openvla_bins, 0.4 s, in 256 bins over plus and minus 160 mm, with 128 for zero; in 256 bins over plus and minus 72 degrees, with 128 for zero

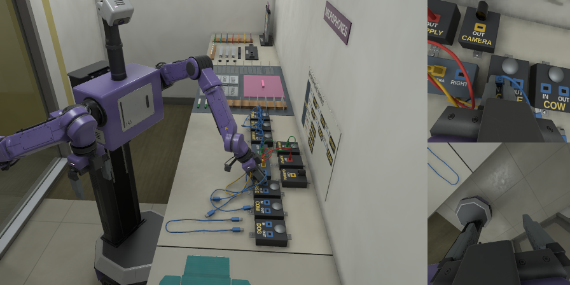R -360 126 1025, 0 84 54, -53 46 -71, 94. L 202 146 1409, 59 70 40, -7 54 -84, 15. Base. Camera 951, 0 -84 -54

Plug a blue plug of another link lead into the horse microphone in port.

128 128 128 128 128 128 255 126 137 134 129 128 128 0 128 128 128
